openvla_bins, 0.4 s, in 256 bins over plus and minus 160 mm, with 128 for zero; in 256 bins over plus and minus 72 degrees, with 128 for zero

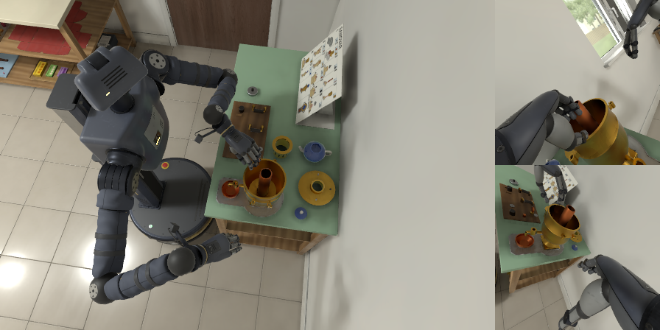R -97 273 1022, -1 40 91, 85 -47 22, 96, tips 15 -12 123, 21 106 124, 4 106 125, -13 107 122, -28 104 102. L 1 -4 1151, 34 69 64, -65 -32 69, 31, tips 15 -24 125, 21 -70 126, 4 -69 125, -12 -70 121, -27 -72 109. Base. Camera 1313, 1 -40 -92

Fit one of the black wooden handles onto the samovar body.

128 127 124 128 128 128 255 128 128 128 128 128 128 128 128 128 128 128 128 128 128 128 128 126 124 128 128 128 81 128 128 128 128 128 128 128 128 128 128 128 128 128 128 128 128 128 128
